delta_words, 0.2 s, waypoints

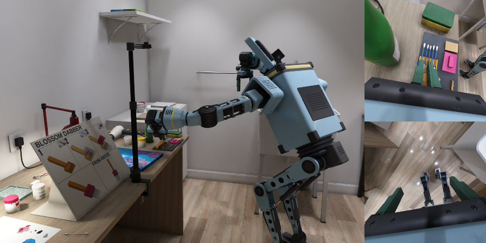R 417 258 2024, 0 100 0, 78 0 62, 110. L -123 517 1750, 21 74 64, 95 -1 -30, 9. Base. Camera 556, 0 23 97, 100 1 0

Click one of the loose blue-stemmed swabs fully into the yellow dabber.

R right 0 L up 2 near 1 ccw 2 open 1 B500500500
